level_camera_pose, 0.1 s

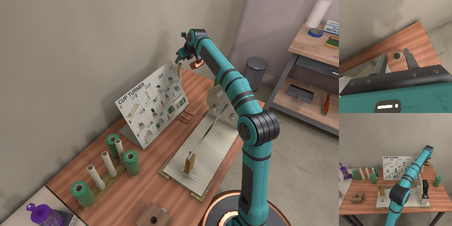R 77 736 1061, -32 87 38, 77 0 64, 46. Base. Camera 948, 1 76 65, 100 -2 0
R519684515468587538577500564046 B500500500

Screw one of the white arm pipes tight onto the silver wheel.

R519693515468587538577500564046
